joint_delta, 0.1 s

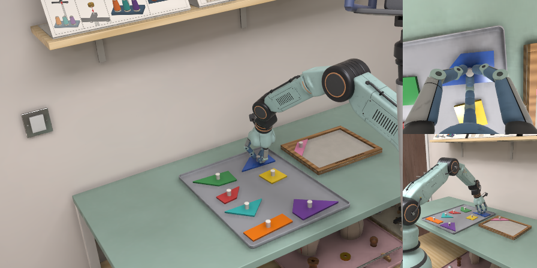R joints -9 50 67 -15 36 150, 698 87 31, 37 -7 -93, -61 -77 -19, 11, tips 0 -14 146, 12 7 146, -11 7 146. Torso joints 267. Base. Camera -688 1005 965, 80 -40 -45, -49 -87 -9

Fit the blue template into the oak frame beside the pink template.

R500494500502506498489t500510496i489494494m513492493
